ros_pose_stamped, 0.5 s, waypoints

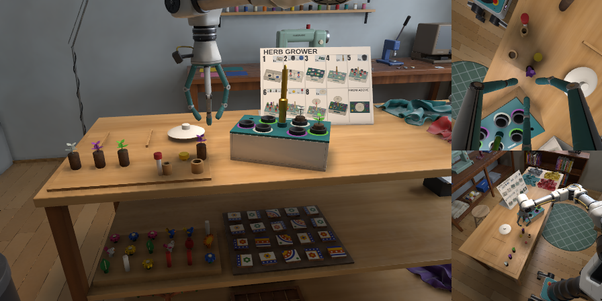R 535 -342 134, 0 0 -100, 100 -1 0, 46, tips 0 -30 199, 26 14 199, -26 15 199. Base. Camera -301 -303 408, 91 -9 -41, -11 -99 -2
pose: {position: {x: 0.5348, y: -0.3422, z: 0.1338}, orientation: {x: 0.710, y: 0.704, z: -0.003, w: 0.000}}
gripper: {position: 0.0463}
thumb: {thumb_x: 0.0000, thumb_y: -0.0295, thumb_z: 0.1993}
index: {index_x: 0.0256, index_y: 0.0145, index_z: 0.1994}
middle: {middle_x: -0.0258, middle_y: 0.0148, middle_z: 0.1990}
base: {forward: 0.0000, left: 0.0000, turn_left: 0.000}

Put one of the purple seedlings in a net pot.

pose: {position: {x: 0.5327, y: -0.3169, z: 0.1070}, orientation: {x: 0.708, y: 0.706, z: -0.001, w: 0.001}}
gripper: {position: 0.0458}
thumb: {thumb_x: 0.0000, thumb_y: -0.0301, thumb_z: 0.1993}
index: {index_x: 0.0259, index_y: 0.0149, index_z: 0.1992}
middle: {middle_x: -0.0260, middle_y: 0.0148, middle_z: 0.1989}
